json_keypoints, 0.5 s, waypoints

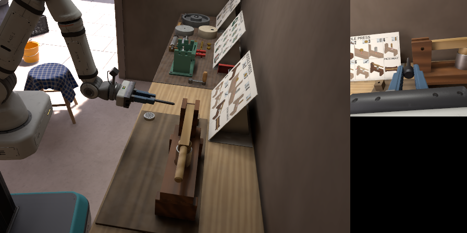R 599 -26 233, 98 -19 -12, -19 -98 -2, 21. Base. Camera 557 -912 812, 12 80 -59, 99 -10 7
{"arm": {"points": [482.3, -4.0, 247.6, 603.2, -6.2, 233.7, 595.6, -46.2, 233.0]}, "base": [0.0, 0.0, 0.000]}

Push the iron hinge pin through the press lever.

{"arm": {"points": [490.1, -41.8, 237.7, 609.1, -60.1, 238.9, 604.5, -79.5, 238.7]}}
